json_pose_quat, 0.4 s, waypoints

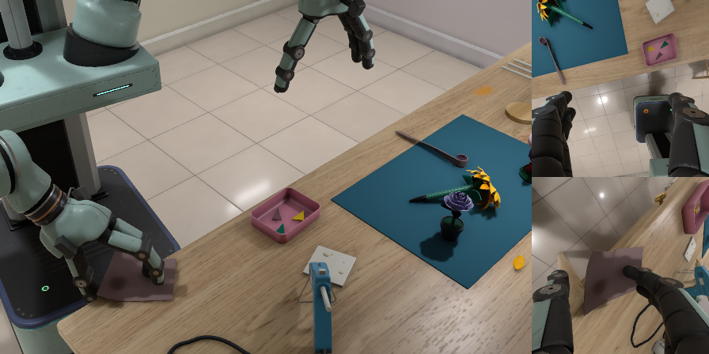R 719 -48 15, 32 49 -81, 45 68 59, 102, tips 0 -98 174, 15 13 178, -15 39 178. L 629 383 229, 0 0 -100, 0 -100 0, 152, tips 0 92 177, 15 -91 178, -15 -91 178. Camera 1374 -238 745, -65 43 -62, 55 84 1
{"right": {"position": [0.719, -0.048, 0.015], "rotation": [0.089, 0.274, 0.911, 0.295], "gripper": 0.102, "thumb": [0.000, -0.098, 0.174], "index": [0.015, 0.013, 0.178], "middle": [-0.015, 0.039, 0.178]}, "left": {"position": [0.629, 0.383, 0.229], "rotation": [0.000, 1.000, 0.000, 0.000], "gripper": 0.152, "thumb": [0.000, 0.092, 0.177], "index": [0.015, -0.091, 0.178], "middle": [-0.015, -0.091, 0.178]}}

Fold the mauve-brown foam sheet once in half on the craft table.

{"right": {"position": [0.715, -0.049, 0.010], "rotation": [0.089, 0.273, 0.911, 0.296]}}
